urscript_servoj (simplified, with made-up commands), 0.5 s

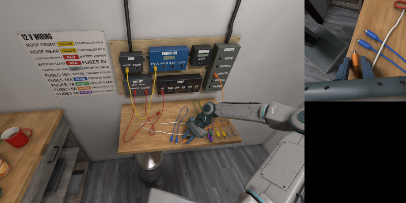R joints 42 64 59 109 -31 55 -102, 466 92 880, -35 40 -84, 75 66 0, 26. Torso joints 559. Base. Head 15 43. Camera 4 171 1576, 71 18 -68, 25 -97 0
servoj([0.7391, 1.1123, 1.0350, 1.9020, -0.5362, 0.9528, -1.7824])
rq_move(196)
set_torso([0.559])
set_base([0.000, 0.000, 0.0000])
set_head([0.2536, 0.7506])

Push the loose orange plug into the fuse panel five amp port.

servoj([0.7349, 1.1063, 1.0323, 1.9028, -0.5382, 0.9522, -1.7770])
rq_move(255)
set_base([0.000, 0.000, 0.0003])
